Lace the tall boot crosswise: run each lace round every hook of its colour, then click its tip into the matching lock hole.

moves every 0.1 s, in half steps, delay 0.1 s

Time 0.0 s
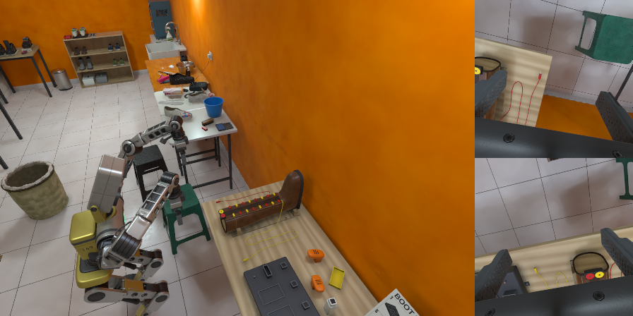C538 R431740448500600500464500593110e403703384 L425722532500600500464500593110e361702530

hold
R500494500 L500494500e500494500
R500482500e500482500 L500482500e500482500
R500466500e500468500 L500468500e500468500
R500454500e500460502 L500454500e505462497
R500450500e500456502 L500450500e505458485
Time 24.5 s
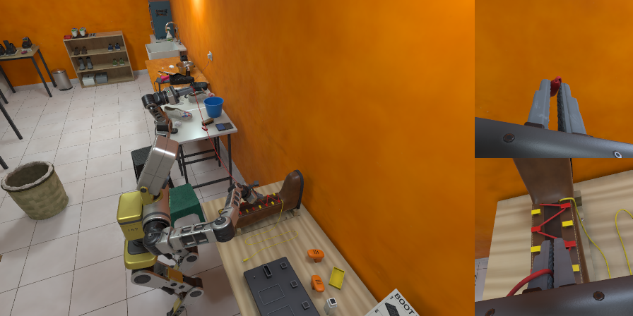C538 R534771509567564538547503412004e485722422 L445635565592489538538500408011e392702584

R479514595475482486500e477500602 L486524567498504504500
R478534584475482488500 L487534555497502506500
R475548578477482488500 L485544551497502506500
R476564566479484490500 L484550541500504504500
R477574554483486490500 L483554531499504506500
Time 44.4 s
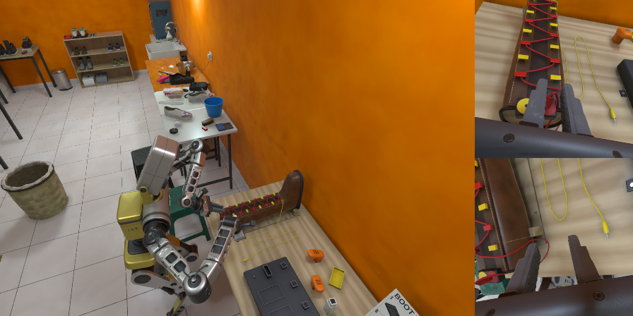C538 R505778450522588543533535412036e465733359 L480774484584550519522500402018e451703529

L500500500500500500482
hold
hold
hold
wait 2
L500508500
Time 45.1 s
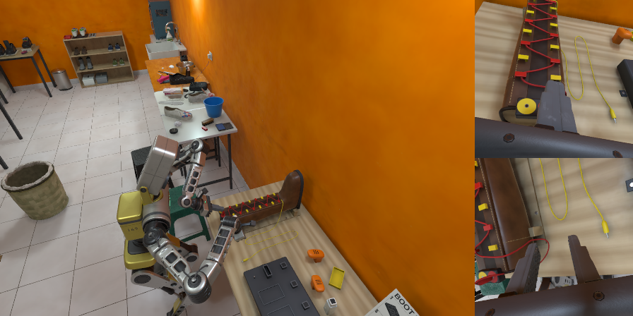C538 R505778450522588543533535412036e465733359 L480774484584550519522500402000e451703529

L500516500
L500518500
L500518500
L502520500500500500500
L504520500
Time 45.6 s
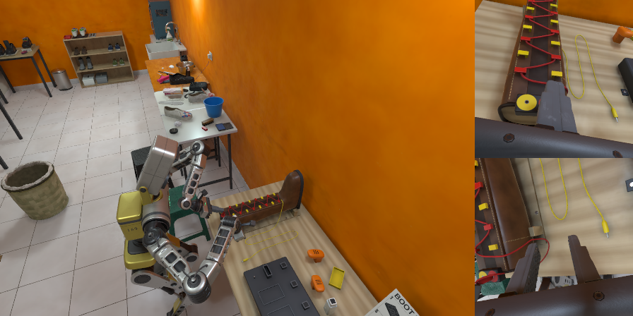C538 R505778450522587543534534412036e465733359 L480777484585549519522500402000e453706527

L506518503
hold
hold
hold
L508494503
L508480503
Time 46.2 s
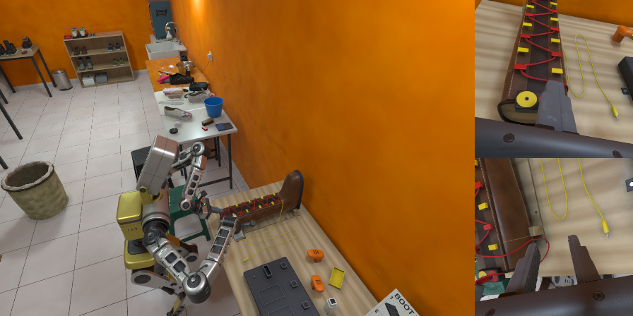C538 R505778450522587543534535412036e465733359 L479778484585549519522500402000e453706527

L506478503
hold
hold
hold
R504510498493498505500 L502500500500500500519
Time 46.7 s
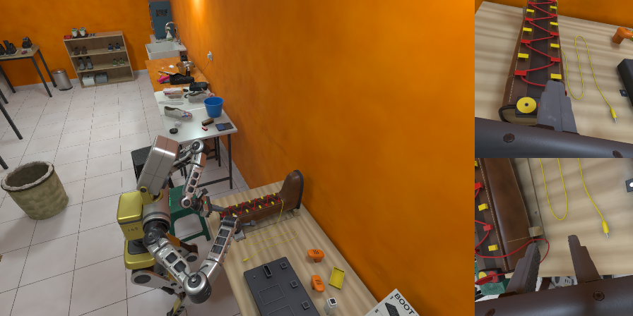C538 R505778450522588543533535412036e465733359 L480775484584550519522500402000e452704529

R509520495487496509500
R515530491483494515500 L502500500
R517538489478492520500 L498498498
R519540490474492522500 L494488497
R519538488474490520500 L488476497
